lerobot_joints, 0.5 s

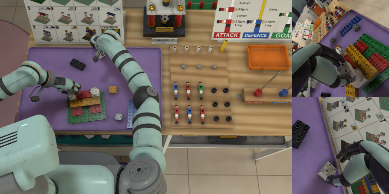R joints 67 15 -47 45 74 -58 8, 648 -20 856, 0 0 -100, 76 65 0, 42, tips 13 12 104, 20 66 105, 6 67 106. L joints 48 45 -47 108 97 -74 -4, 426 71 897, 0 -2 -100, -14 99 -2, 27, tips 12 -20 104, 20 -59 105, 5 -59 105. Torso joints 271. Base. Camera 19 -237 1949, 35 0 -94, 1 -100 0
{"right_j1.pos": 67.5, "right_j2.pos": 15.5, "right_j3.pos": -47.0, "right_j4.pos": 45.3, "right_j5.pos": 73.8, "right_j6.pos": -57.7, "right_j7.pos": 8.1, "right_grip.pos": 52, "right_thumb_x.pos": 13.0, "right_thumb_y.pos": 12.2, "right_thumb_z.pos": 104.5, "right_index_x.pos": 19.8, "right_index_y.pos": 66.1, "right_index_z.pos": 105.2, "right_middle_x.pos": 5.7, "right_middle_y.pos": 66.9, "right_middle_z.pos": 105.6, "left_j1.pos": 47.5, "left_j2.pos": 45.3, "left_j3.pos": -47.3, "left_j4.pos": 108.2, "left_j5.pos": 97.3, "left_j6.pos": -74.3, "left_j7.pos": -3.7, "left_grip.pos": 33, "left_thumb_x.pos": 12.2, "left_thumb_y.pos": -19.7, "left_thumb_z.pos": 104.2, "left_index_x.pos": 19.8, "left_index_y.pos": -58.9, "left_index_z.pos": 105.3, "left_middle_x.pos": 4.9, "left_middle_y.pos": -58.8, "left_middle_z.pos": 105.3, "t1.pos": 271.1, "forward.pos": 0.0, "left.pos": 0.0, "turn_left.pos": 0.0}

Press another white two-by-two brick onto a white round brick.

{"right_j1.pos": 67.5, "right_j2.pos": 15.5, "right_j3.pos": -47.0, "right_j4.pos": 45.3, "right_j5.pos": 73.8, "right_j6.pos": -57.7, "right_j7.pos": 8.1, "right_grip.pos": 52, "right_thumb_x.pos": 13.2, "right_thumb_y.pos": 12.0, "right_thumb_z.pos": 104.5, "right_index_x.pos": 19.8, "right_index_y.pos": 65.4, "right_index_z.pos": 105.2, "right_middle_x.pos": 5.7, "right_middle_y.pos": 67.0, "right_middle_z.pos": 105.6, "left_j1.pos": 47.1, "left_j2.pos": 45.8, "left_j3.pos": -47.0, "left_j4.pos": 108.5, "left_j5.pos": 97.3, "left_j6.pos": -74.1, "left_j7.pos": -3.7, "left_grip.pos": 14, "left_thumb_x.pos": 12.7, "left_thumb_y.pos": -35.8, "left_thumb_z.pos": 100.2, "left_index_x.pos": 19.0, "left_index_y.pos": -51.7, "left_index_z.pos": 103.1, "left_middle_x.pos": 5.5, "left_middle_y.pos": -50.1, "left_middle_z.pos": 102.9, "t1.pos": 271.1, "forward.pos": 0.1, "left.pos": -0.2, "turn_left.pos": 0.0}
